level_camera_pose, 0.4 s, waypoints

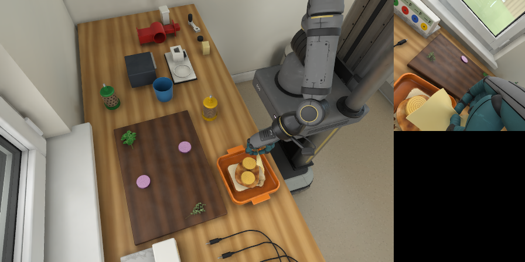R 175 672 341, 1 100 0, -100 1 -4, 0, tips 14 27 90, 16 40 91, 5 38 54. Base. Camera 800, 0 85 53, 100 0 0
R544668335501600500400501496000t500500500i500500500m500500500 B500500500

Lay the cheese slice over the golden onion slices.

R549676332501600500400501500000t500504499i501496498
